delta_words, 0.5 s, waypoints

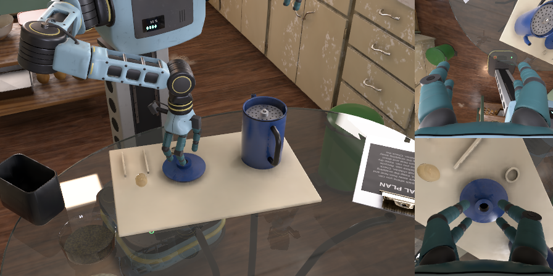R -68 785 977, 0 100 0, 45 0 89, 46, tips 19 -31 131, 19 31 132, -19 31 131, -19 -31 131. L 271 480 1249, 0 100 0, -82 0 -57, 112, tips 19 66 131, 19 -66 131, -19 -66 131, -19 66 131. Camera 1614, 0 60 80, 100 0 0

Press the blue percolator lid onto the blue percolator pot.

R right 2 down 22 close 11t500505500i500494500m500495500r500506500 L right 0 tipaway 0
